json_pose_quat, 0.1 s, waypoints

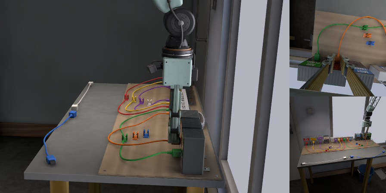R 858 55 878, 0 0 -100, -1 100 0, 21. Base. Camera 820 -1160 1330, -4 96 -27, 100 5 3
{"arm": {"position": [0.858, 0.055, 0.878], "rotation": [0.002, -0.005, 1.000, -0.002], "gripper": 0.021}, "base": [0.000, 0.000, 0.000]}

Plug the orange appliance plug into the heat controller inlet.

{"arm": {"position": [0.855, 0.055, 0.878], "rotation": [-0.004, -0.005, 1.000, -0.001], "gripper": 0.031}, "base": [0.000, 0.000, 0.001]}
